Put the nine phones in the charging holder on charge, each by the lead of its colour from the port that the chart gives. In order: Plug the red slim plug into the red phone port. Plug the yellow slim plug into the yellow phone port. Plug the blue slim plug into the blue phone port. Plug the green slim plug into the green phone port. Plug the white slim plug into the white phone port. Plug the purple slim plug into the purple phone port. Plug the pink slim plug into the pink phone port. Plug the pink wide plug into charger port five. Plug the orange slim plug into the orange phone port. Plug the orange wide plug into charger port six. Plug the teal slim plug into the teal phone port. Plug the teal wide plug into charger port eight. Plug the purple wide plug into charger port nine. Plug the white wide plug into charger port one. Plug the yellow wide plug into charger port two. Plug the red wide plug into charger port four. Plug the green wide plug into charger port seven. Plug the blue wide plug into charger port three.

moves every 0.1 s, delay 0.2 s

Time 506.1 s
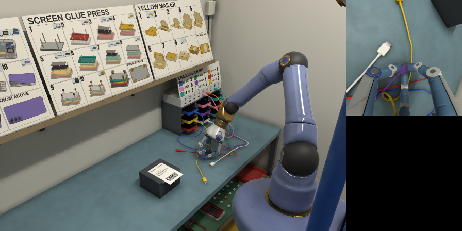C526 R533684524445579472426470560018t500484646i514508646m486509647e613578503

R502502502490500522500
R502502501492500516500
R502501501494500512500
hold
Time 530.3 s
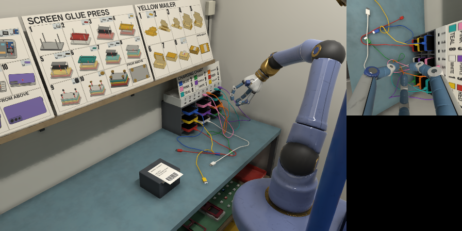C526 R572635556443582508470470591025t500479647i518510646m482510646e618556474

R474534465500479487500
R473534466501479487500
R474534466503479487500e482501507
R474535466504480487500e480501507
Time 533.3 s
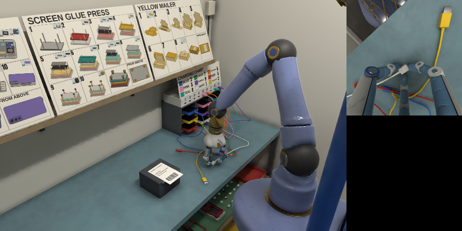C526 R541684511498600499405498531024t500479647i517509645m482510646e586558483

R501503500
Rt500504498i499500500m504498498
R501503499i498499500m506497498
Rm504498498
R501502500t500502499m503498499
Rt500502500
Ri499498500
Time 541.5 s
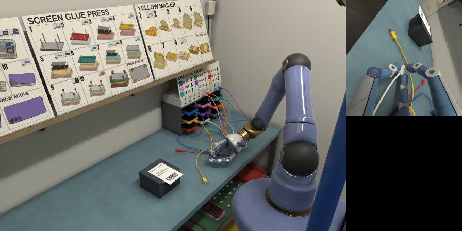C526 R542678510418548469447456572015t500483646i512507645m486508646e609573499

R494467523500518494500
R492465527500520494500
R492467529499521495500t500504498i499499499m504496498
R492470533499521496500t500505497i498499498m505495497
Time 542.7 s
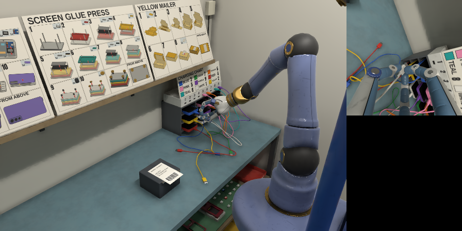C526 R531644556432562539521466591010t500484646i507504642m488509646e596552473

R483494528500510499500
R484499520
R487502513501502500500
R493502507t500506497i501501501m503491497
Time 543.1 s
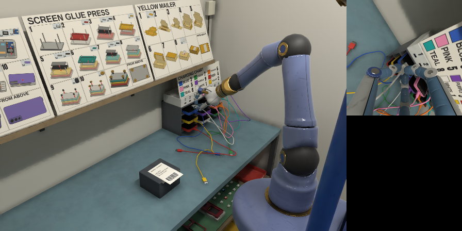C526 R526641568440563549535466587010t500484646i507504642m488509645e591554477

Ri502501501m502492497
Rt500503499i505503503m499495499
hold
Rm502496499
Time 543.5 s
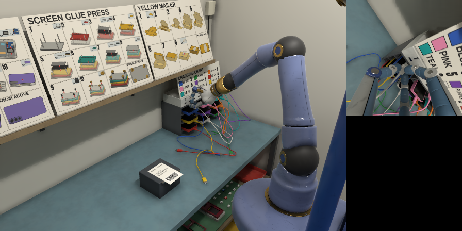C526 R523641570440563550536466587011t500484646i508505642m487508646e591555479

Rm503496498
hold
hold
hold
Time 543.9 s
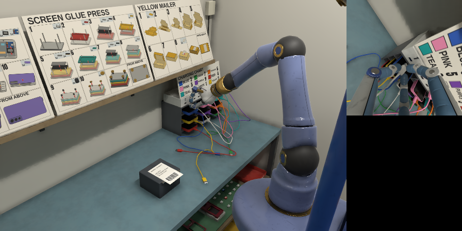C526 R523641570440563550536466587015t500484646i512507644m485508646e591555479

hold
R495499503497499494500
R492498506495499489500
R493499506497501491500m505496498
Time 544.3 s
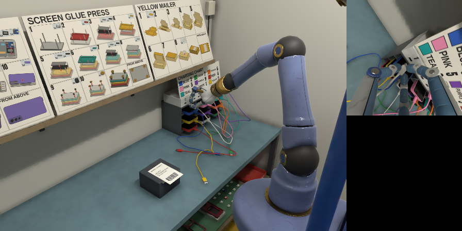C526 R523641570441564549536466587015t500484646i512507644m485508646e588555479

R496499505i499499499m506495497
R498499503t500503499i501500500m504496498
R499500500500500500500
Ri501500500
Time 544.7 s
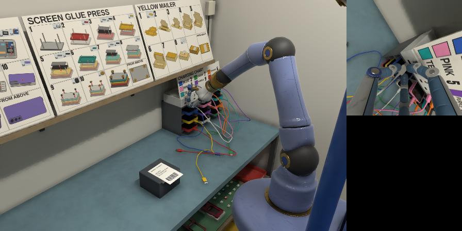C526 R520641573447571547532466588015t500484646i512507644m486508646e582556478

R500499500
hold
hold
hold
hold
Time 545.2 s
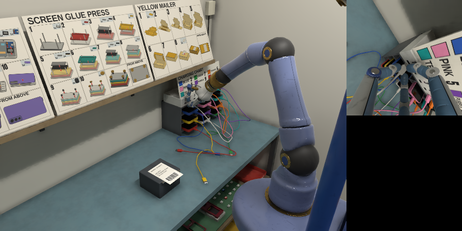C526 R520641573447571547532466588015t500484646i512507644m486508646e582556478

hold
R497500502499501500500t500504498i498500500m504495498
R495500503i498499499m505495497
R496501503499501500500t500505498i498499499
R498500502
R498501502m505494497
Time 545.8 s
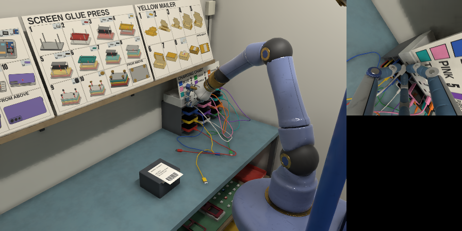C526 R518641574448572546533467588014t500484646i511506644m487508646e580557479

R498501502t500505498i499499500
R498501503t500507497i497498499m507493496
R498500503t500508496i496498498m509493495
Rt500509496i495497498m510492495
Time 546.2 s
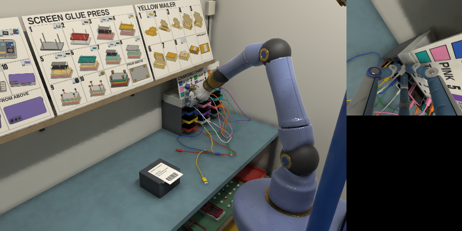C526 R518642574448572546533467589013t500484646i510505643m486508646e580557480

Rt500510495i495497497m511491493
Rt500511495i495497497m512490493
hold
Ri499499499
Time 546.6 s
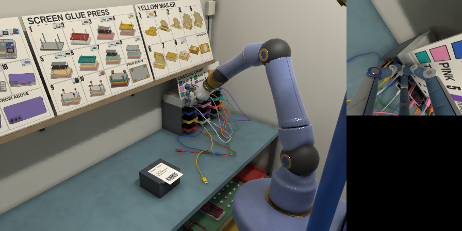C526 R518642574448572546533467589007t500485645i504502640m488508645e580557480

hold
hold
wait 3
R498500502502500502500t500516492i495497496m517485488
R498500502503500504500t500517491i493496495m519484486
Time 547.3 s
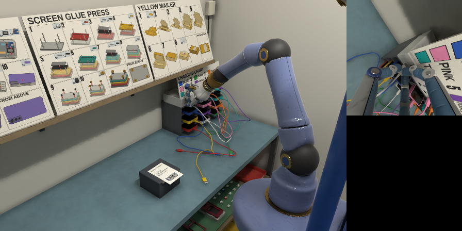C526 R518642574448571546533467588006t500485645i502501639m488509645e580557480

R497501502503500504500t500518491i493496496m519483486
R496501502503500503500i495498498
R496501503503500503500i496498498
R496501503503500503500t500518490i497499498m519483485
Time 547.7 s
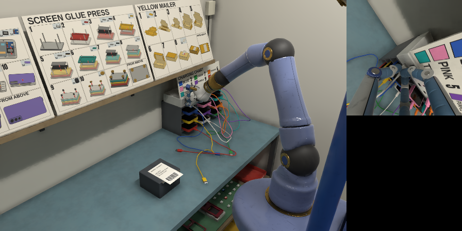C526 R518642575445567549535465587004t500485645i499499637m488508645e584557481

R495501504502500502500
R495500504501500502500
R495501504501500501500
R495501504i497499499m519482485
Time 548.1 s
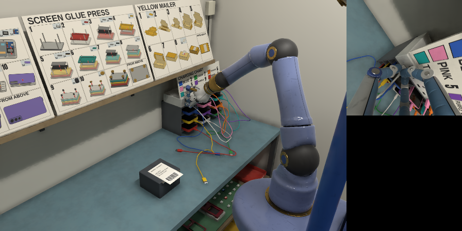C526 R517642575443564551536464586004t500486645i499499637m488508645e587558483

hold
R495501504
hold
hold
Ri498500500m519481485
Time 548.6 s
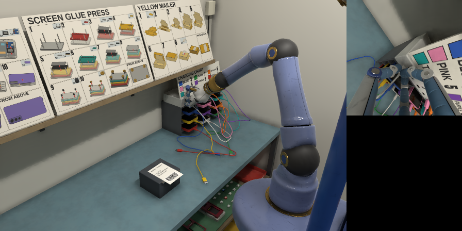C526 R517642575443564551536464586005t500485645i499499637m488508645e587558483

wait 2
R499501501t500513493i504504504m513484490
R502500499t500510495i509507506m509486493
R504500497500500500500t500507497i511508507m506489495
R506500495499500499500t500504499i508504504m503494498
R508499493t500503499i506502503m502496499
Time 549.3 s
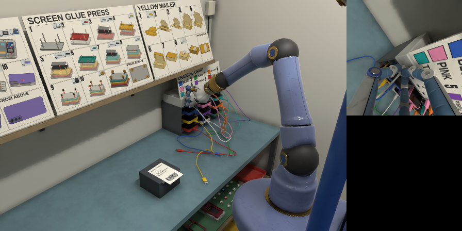C526 R517642575443564551536464586008t500485646i504504641m488508646e588557482

R510499491499500499500t500502499i502501501m501496499
R510499492499500499500t500501499i499500499m501499499
R507500495499500499500t500495501i502501500m496504501
R505500496499500499500t500489501i509505501m490507501
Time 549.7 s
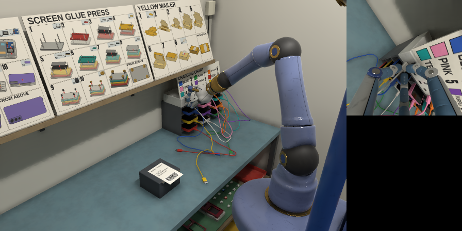C526 R520642572444565550536464586010t500486645i511507645m488506645e589555479

R503500497499500499500i510505502
R502500498i508504502
Ri505502501
hold
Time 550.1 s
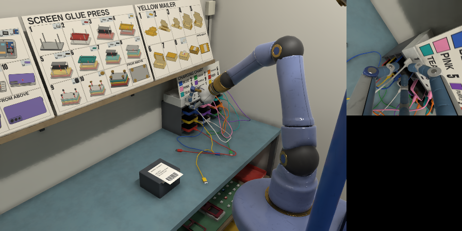C526 R522641570444567550535465587029t500476646i518511645m480512646e589555478

Rt500499500
hold
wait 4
R497500502500499501500t500504500i497498500m503498500
R495501504500499503500
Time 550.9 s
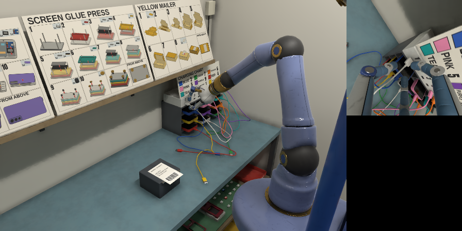C526 R523642570444567550535465587034t500475646i522512646m479513646e589555478

R495501505501499504500t500504500i497498500m503498500
R495500505501499503500t500504500i496498500m503498500
Rt500501500i498499500
R499500501500499501500t500504498i494497497m506496497
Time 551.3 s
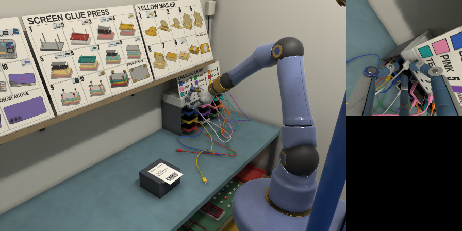C526 R521642572441564549535466587025t500480646i518510646m482511646e591556481

R500499500t500504500i497499500m503498500
Rt500503501i498499501m502498501
Rt500502502i499499502m501499502
Rt500504501i497498501m503498501
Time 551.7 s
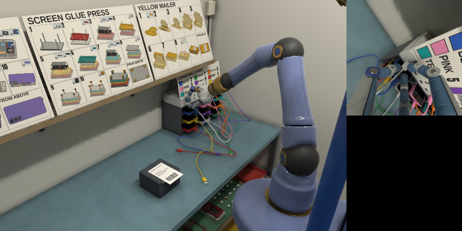C526 R520642572440563549535466587017t500484646i514508646m486508646e591557482

Rt500505500i496498500m504498500
Rt500504498i496498498m504498498
R500500500t500506497i492495496m508495496
R499500501t500501500i499499500m501500500
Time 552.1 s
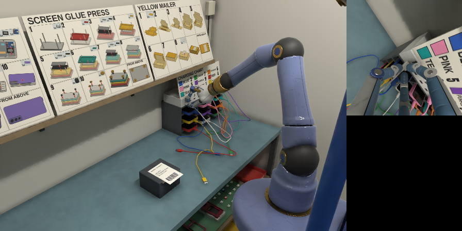C526 R520642572440563549535466587008t500488646i511506646m489506646e591557482

R498500502t500499501
R497500502t500501500i499500500m501500500
R497500502t500504498i495497497m506497497
R496500503
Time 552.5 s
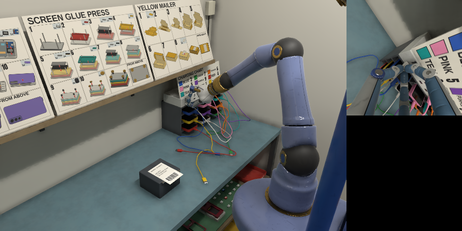C526 R520642573440563549535466587005t500490646i509505646m490505646e591557482

R495500503
R495501504
R494501504
R494501504
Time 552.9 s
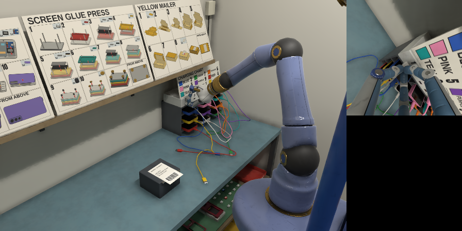C526 R520642573440564549535466587002t500490646i505503644m490504646e590557482

hold
hold
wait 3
R497500501
R500500499
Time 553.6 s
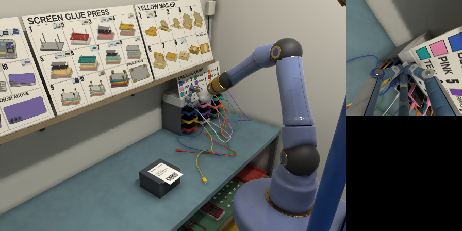C526 R520642573440564549535466587002t500490646i505503644m490504646e590557482

R501500499t500501499i501501500m504499498
R500500500t500495501i507504502m498502500
Rt500491501i510506503m493504501
Rt500491501m492505501
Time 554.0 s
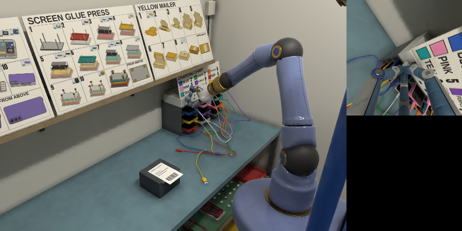C526 R520642573440563549535466587002t500490645i506504644m491505646e590557482

Rm495503501
hold
hold
hold
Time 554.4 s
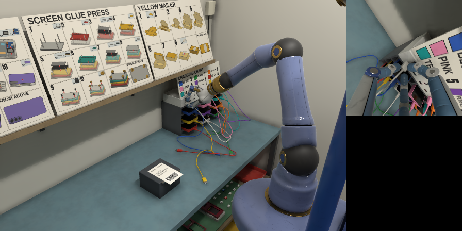C526 R520642573440563549535466587021t500481646i516509647m484509647e591557482

Ri501500500
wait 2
R503500498t500494500i505503500m495503500
R505500496i506504500m494504500
R506499494499500499500i505503500m495503500
R506500494498500498500
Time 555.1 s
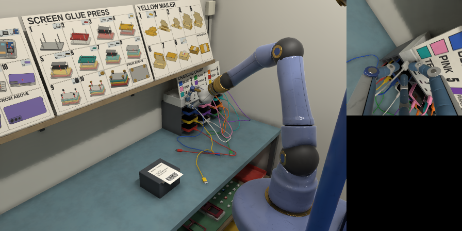C526 R521642572440563549535466587030t500476646i519511647m481511647e591557481

R505500495498500498500
hold
R501500498
R500501499500500499500
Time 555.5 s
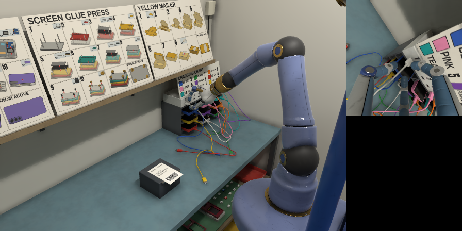C526 R523641570441566547534467588034t500475646i522513647m478513647e591555479

R500500500
hold
hold
hold
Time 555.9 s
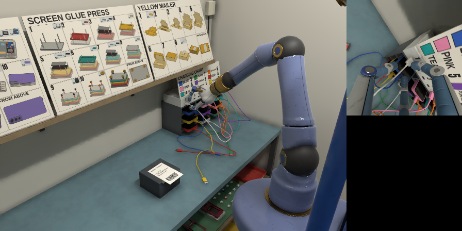C526 R523642570442566547534467588035t500475646i522513647m478513647e590555479

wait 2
R506496493499496498500
R512492484499492496500
R516489479499490494500
R518489477498489493500
R515491480498490494500
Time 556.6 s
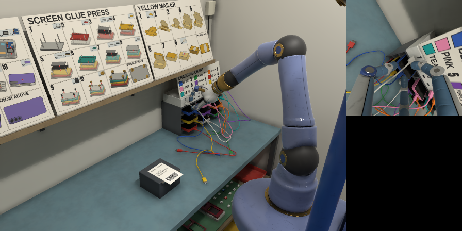C526 R527639564441570541524466591035t500475646i522513647m478513647e591552473

R511493486499492495500
R506496493
hold
R500500500
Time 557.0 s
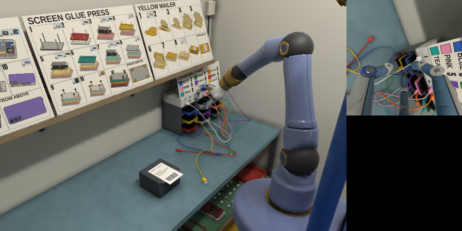C526 R532636558442574534511466593035t500475646i522513647m478513647e592550468

hold
B500501500
B500508500
B500521500
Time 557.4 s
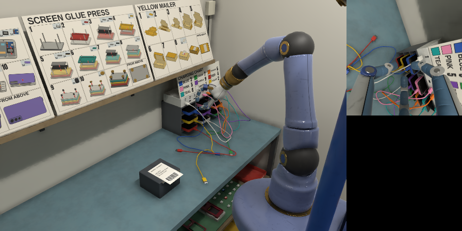C526 R532636557442574533511466594035t500475646i522513647m478513647e591550468

B500532500
B500536500
B500535500
B500527500
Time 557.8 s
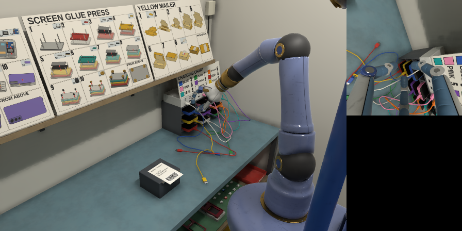C526 R522636547442574533511466594035t500475646i522513647m478513647e583550459

B500515500
hold
hold
hold
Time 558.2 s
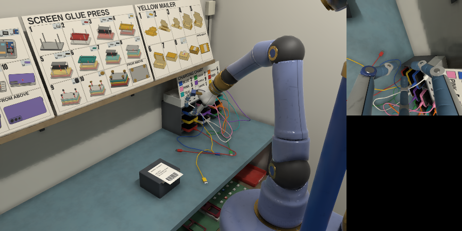C526 R519636543442574533511466594035t500475646i522513647m478513647e578550453

R501504495499493498500i499499500m501499500
R502508489498486496500t500504500i496498500m504498500
R503513484498478494500
R503517478498471492500t500501500i498499499m502499499
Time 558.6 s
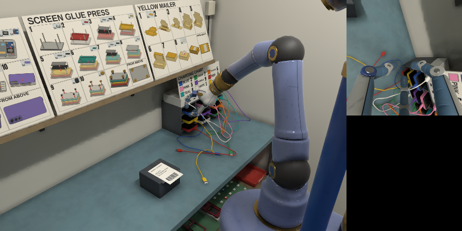C526 R519637540441576526500467595032t500476646i521512647m479512647e578550455

R503518477498469491500t500501500i498499499m502499499
R503519476499469491500
R503519475500468491500i499499500
R503519475501468491500
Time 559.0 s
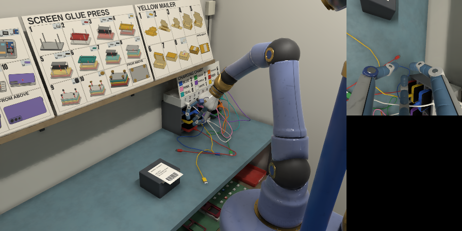C526 R520646529446584499455472585026t500478646i518511646m482510646e578554461

R503519475502468491500
R503519475503469491500
R503519474504469492500
R503518473505469492500
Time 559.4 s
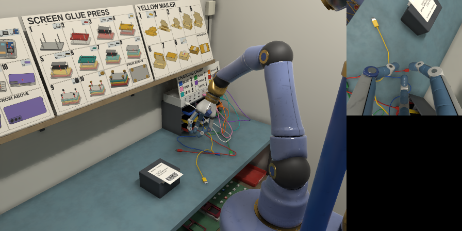C526 R522655517463591480417478552025t500479646i517510646m483510646e575556466

R503518473506469493500
R504519474507468494500
R504519474508468495500
R504519473508469496500
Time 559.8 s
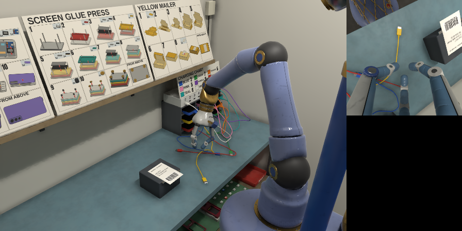C526 R524663505484596476401485505025t500479646i517510646m483510646e571556464

R505518473509469497500
R506518474509470498500
R505516477508474499500
R504514481506478499500
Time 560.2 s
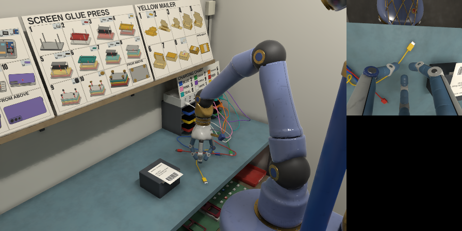C526 R526672494498599485410492457025t500479646i517510646m483510646e568554459

R504510486505483500500
R502507490504488501500
R501503495502494500500
R500501499500498500500
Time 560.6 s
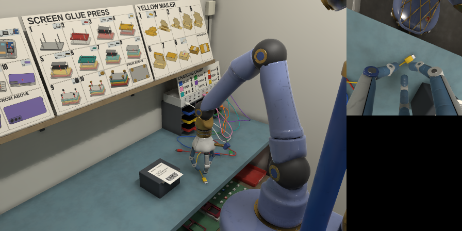C526 R528677487501600493425496434025t500479646i517510646m483510646e567552456

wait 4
R501500500
hold
hold
hold
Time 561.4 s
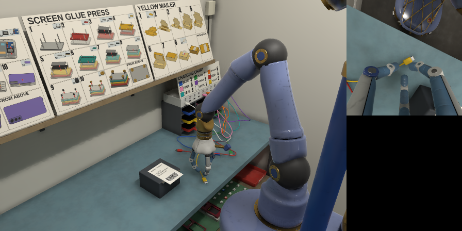C526 R528677487501600493426496433025t500479646i517510646m483510646e568552456

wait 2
R501503497502500500500
R502507493504501500500
R502509492504501501500
R502509494
R501509497
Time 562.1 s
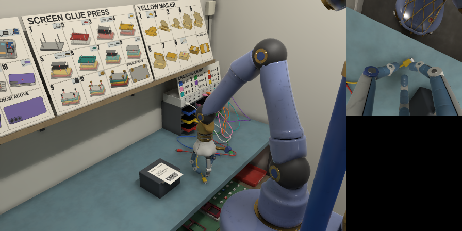C526 R529680485501600497426499433025t500479646i517510646m483510646e566552455

R500510499501500500500
R500510500
R500508500
R500506501
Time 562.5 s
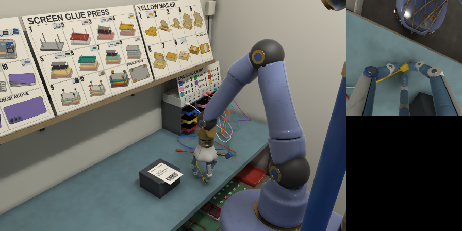C526 R529684484501600498426499433025t500479646i517510646m483510646e565553457

hold
hold
hold
hold
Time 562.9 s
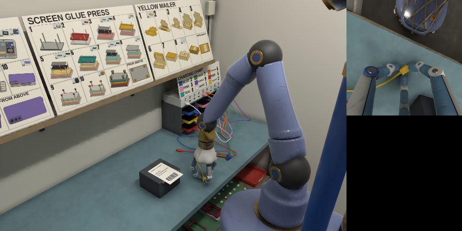C526 R529685483501600498426499433024t500479646i516509644m483510646e564554457

hold
R500504501t500503499i497498501m504497499
R500503501i496498500m505497498
R500503500t500503499
Rt500501500i497499501m502499499
Rt500501500i497499501m503498499
hold
